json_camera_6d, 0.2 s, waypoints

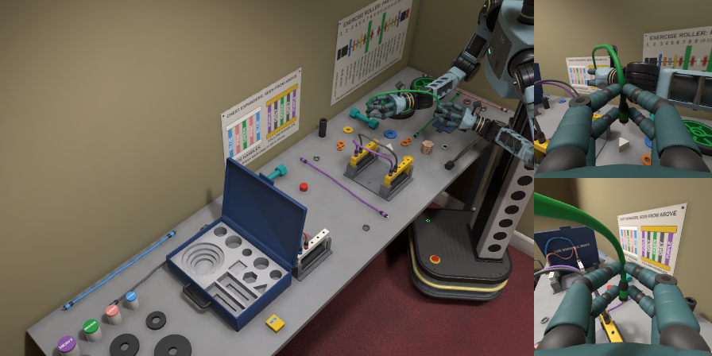R 392 -261 2011, -97 22 -14, -24 -59 77, 1, tips 18 -8 132, 19 9 132, -19 12 130, -19 -11 130. L 653 -257 2009, -90 -38 20, 41 -61 68, 0, tips 19 7 131, 19 -9 132, -19 -11 130, -19 13 131. Base. Camera 1447, 0 -73 -68
{"right": {"position": [0.392, -0.261, 2.011], "rotation": [-0.084, -0.777, -0.624, -0.243, -0.592, 0.769], "gripper": 0.001, "thumb": [0.018, -0.008, 0.132], "index": [0.019, 0.009, 0.132], "middle": [-0.019, 0.012, 0.130], "ring": [-0.019, -0.011, 0.130]}, "left": {"position": [0.653, -0.257, 2.009], "rotation": [0.139, -0.694, -0.707, 0.406, -0.611, 0.680], "gripper": 0.000, "thumb": [0.019, 0.007, 0.131], "index": [0.019, -0.009, 0.132], "middle": [-0.019, -0.011, 0.130], "ring": [-0.019, 0.013, 0.131]}, "base": [0.000, 0.000, 0.000]}

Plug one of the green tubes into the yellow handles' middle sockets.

{"right": {"position": [0.392, -0.246, 2.015], "rotation": [-0.084, -0.773, -0.628, -0.249, -0.594, 0.765], "gripper": 0.000, "thumb": [0.018, 0.021, 0.113], "index": [0.019, -0.030, 0.101], "middle": [-0.019, -0.024, 0.105], "ring": [-0.019, 0.025, 0.105]}, "left": {"position": [0.626, -0.229, 1.998], "rotation": [0.114, -0.709, -0.695, 0.333, -0.632, 0.700], "gripper": 0.000, "thumb": [0.019, -0.020, 0.113], "index": [0.019, 0.031, 0.101], "middle": [-0.019, 0.026, 0.105], "ring": [-0.019, -0.024, 0.105]}, "base": [0.000, 0.000, 0.000]}
